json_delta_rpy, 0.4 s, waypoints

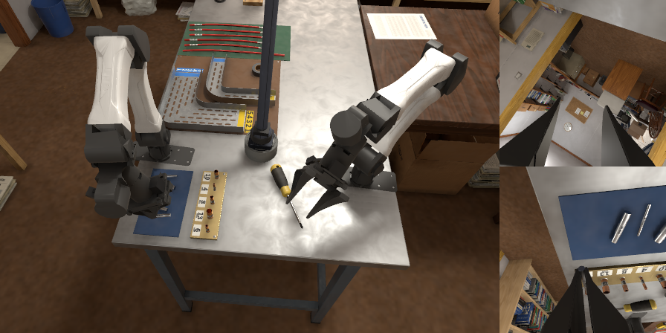R 304 -230 77, -4 37 -93, -98 -18 -3, 7. L 273 119 153, 78 -46 -43, 31 87 -38, 53. Camera 662 68 814, -59 -9 -80, -15 99 0

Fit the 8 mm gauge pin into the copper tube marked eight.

{"right": {"position": {"x": -8.8, "y": 45.2, "z": 15.1}, "rotation": {"roll": 12.7, "pitch": 4.3, "yaw": 2.9}, "grip": 0.00}, "left": {"position": {"x": -2.5, "y": -9.2, "z": 1.9}, "rotation": {"roll": -0.9, "pitch": -0.4, "yaw": 0.2}, "grip": 0.58}}
